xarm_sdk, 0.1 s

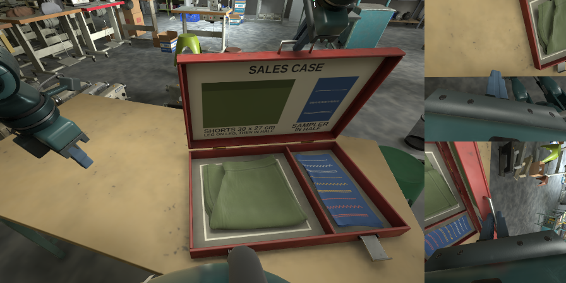R 630 -122 422, 62 14 -77, 75 18 63, 8. L 345 316 251, 17 -6 -98, -35 -94 0, 0. Base. Head 8 42. Camera 112 11 551, 74 10 -67, 14 -99 0
right.set_servo_cartesian([629.8, -122.3, 422.3, 140.8, 0.3, 103.2])
right.set_gripper_position(60)
left.set_servo_cartesian([345.4, 315.7, 250.6, 179.9, -10.4, -20.6])
left.set_gripper_position(0)
base.move(0.0, 0.0, 0.0)
head.move(8.0, 41.9)

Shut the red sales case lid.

right.set_servo_cartesian([625.6, -120.9, 420.4, 141.3, 0.0, 103.3])
right.set_gripper_position(44)
left.set_servo_cartesian([345.7, 316.2, 250.4, 179.9, -10.4, -20.6])
base.move(0.0, 0.1, 0.0)
